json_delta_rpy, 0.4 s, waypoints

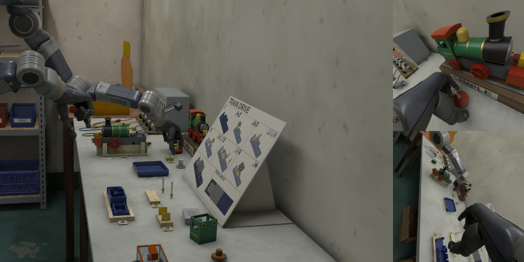R 470 -219 202, 30 14 -94, 20 96 21, 36, tips 15 12 124, 15 83 125, 6 43 74, -10 40 66, -21 39 60. L 636 344 15, 29 -6 -96, -19 -98 0, 36, tips 15 -12 125, 15 -82 125, 6 -43 74, -10 -40 66, -21 -39 59. Base. Camera 1004 -1508 517, -15 96 -22, 98 17 5

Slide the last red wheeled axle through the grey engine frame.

{"right": {"position": {"x": 0.2, "y": 0.1, "z": 0.0}, "thumb": {"thumb_x": 0.1, "thumb_y": -0.3, "thumb_z": 0.0}, "index": {"index_x": 0.0, "index_y": -0.8, "index_z": -0.8}, "middle": {"middle_x": 0.0, "middle_y": 0.0, "middle_z": -0.6}, "ring": {"ring_x": -0.1, "ring_y": 0.0, "ring_z": -0.2}, "little": {"little_x": -0.1, "little_y": 0.1, "little_z": -0.4}}, "left": {"position": {"x": 0.1, "y": 0.2, "z": -0.6}, "rotation": {"roll": 0.1, "pitch": 0.0, "yaw": 0.0}, "grip": 0.09, "thumb": {"thumb_x": 0.0, "thumb_y": -12.9, "thumb_z": 0.0}, "index": {"index_x": 0.0, "index_y": 12.0, "index_z": 0.0}, "middle": {"middle_x": 0.0, "middle_y": 0.1, "middle_z": 0.2}, "ring": {"ring_x": -0.1, "ring_y": 0.1, "ring_z": 0.0}, "little": {"little_x": 0.3, "little_y": -0.1, "little_z": -0.5}}}
